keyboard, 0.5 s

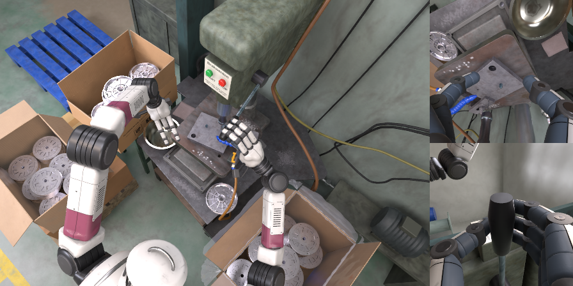R 93 811 468, -69 -47 55, 30 -88 -36, 17, tips 0 -18 143, 23 17 146, 0 17 146, -23 16 146. L -122 1051 633, 25 97 7, -29 0 96, 55, tips 0 38 145, 23 -102 129, 0 -36 147, -23 -103 129. Camera 1403, 6 89 45, 100 -6 0

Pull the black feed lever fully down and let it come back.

R> d9 f56 w10 i11 l11 x15 L> x1
